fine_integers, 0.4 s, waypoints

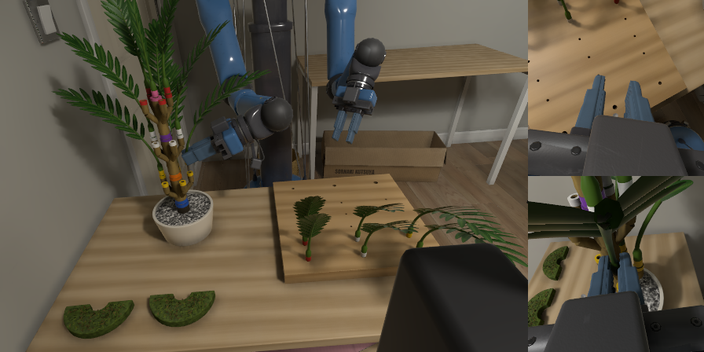R 609 -287 911, 10 -94 -32, -99 -10 -2, 10. L 559 94 894, 49 -40 -77, -64 -77 0, 26. Base. Camera 1266 -165 1264, -84 6 -55, 11 99 -6
60939,-28706,91098,15310,-13958,11114,1046,55929,9418,89437,25959,-9395,9337,2583,0,0,0

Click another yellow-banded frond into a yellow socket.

60981,-28642,90484,15352,-14032,11103,0,55920,9419,89446,25958,-9395,9339,2583,-1,-5,0
